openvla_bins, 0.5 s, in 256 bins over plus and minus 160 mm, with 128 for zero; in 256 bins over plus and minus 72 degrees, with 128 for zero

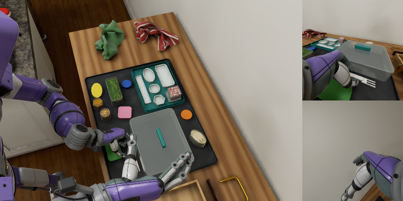R 17 97 552, 37 -70 61, 93 29 -23, 96, tips 15 -12 123, 21 106 124, 4 106 125, -13 107 122. L -92 195 1042, 43 73 53, -58 68 -45, 15, tips 15 -26 124, 15 -68 125, 6 -44 75, -10 -40 66. Base. Camera 1897, 4 -53 -85

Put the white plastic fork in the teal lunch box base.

128 128 128 128 128 128 255 128 128 128 128 128 128 128 128 128 128 128 128 135 132 141 129 128 128 41 128 128 128 128 128 128 128 128 128 128 128 128 128 128 128
